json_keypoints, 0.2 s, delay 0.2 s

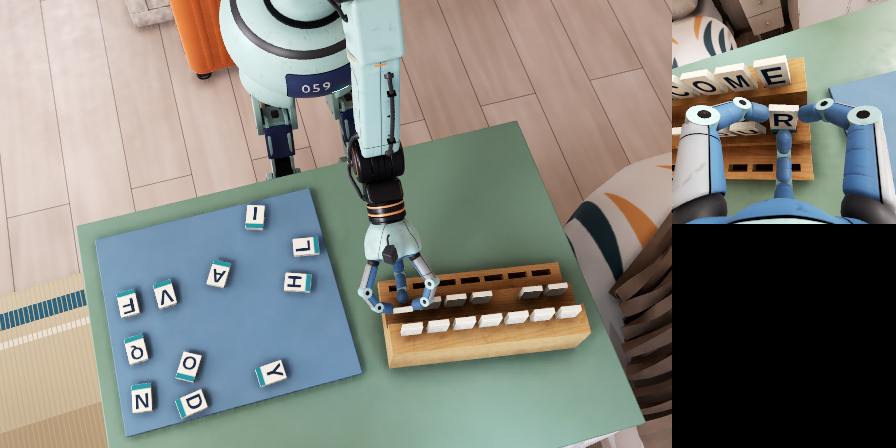R 592 5 84, 81 -3 -58, -43 -71 -56, 29, tips 0 -26 133, 22 13 134, -14 8 129. Base. Camera 939 -200 1291, -39 10 -91, 26 97 0
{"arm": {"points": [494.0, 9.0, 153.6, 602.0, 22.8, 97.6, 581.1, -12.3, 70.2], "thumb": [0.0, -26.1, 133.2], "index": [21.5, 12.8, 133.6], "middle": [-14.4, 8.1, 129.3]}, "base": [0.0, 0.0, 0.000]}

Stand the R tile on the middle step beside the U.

{"arm": {"points": [473.5, 15.9, 127.4, 588.6, 20.1, 89.7, 578.4, -5.7, 70.8], "thumb": [0.0, -20.1, 129.9], "index": [16.0, 6.3, 129.8], "middle": [-14.2, 8.0, 129.2]}, "base": [0.0, 0.1, 0.000]}
